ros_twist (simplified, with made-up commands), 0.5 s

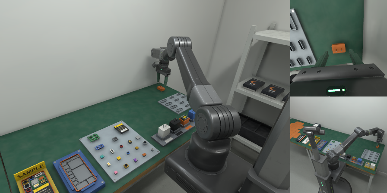R 689 -401 66, 0 0 -100, 100 -8 0, 68. Base. Camera -154 569 643, 63 -61 -48, -66 -74 6

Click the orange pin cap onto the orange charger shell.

twist: {linear: {x: -0.001, y: -0.004, z: -0.070}, angular: {x: -0.01, y: 0.00, z: 0.08}}
gripper: {position: 0.068}
cmd_vel: {linear: {x: 0.000, y: 0.000}, angular: {z: 0.000}}
